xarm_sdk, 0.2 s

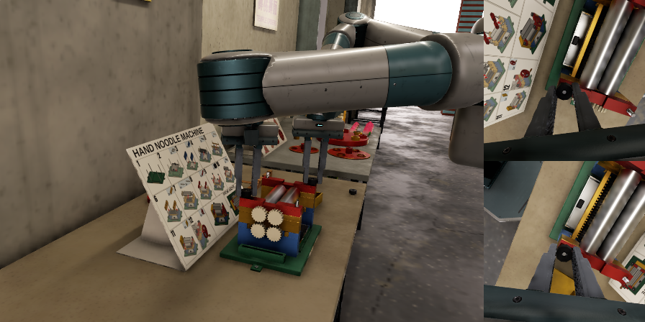R 442 79 159, 0 0 -100, 84 55 0, 26. L 520 280 158, 0 0 -100, -73 -69 0, 26. Base. Camera 8 1020 483, 56 -78 -27, -80 -59 5
right.set_servo_cartesian([441.5, 78.9, 158.7, -179.9, 0.2, 123.1])
right.set_gripper_position(174)
left.set_servo_cartesian([519.8, 280.0, 158.3, 179.9, 0.1, -46.7])
left.set_gripper_position(175)
base.move(0.0, 0.0, 0.0)

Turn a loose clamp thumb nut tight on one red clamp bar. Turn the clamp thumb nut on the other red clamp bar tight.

right.set_servo_cartesian([442.1, 78.8, 159.0, -179.8, 0.2, 125.6])
right.set_gripper_position(274)
left.set_servo_cartesian([520.5, 279.9, 158.2, 179.8, 0.1, -46.7])
left.set_gripper_position(242)
base.move(0.1, -0.2, 0.0)
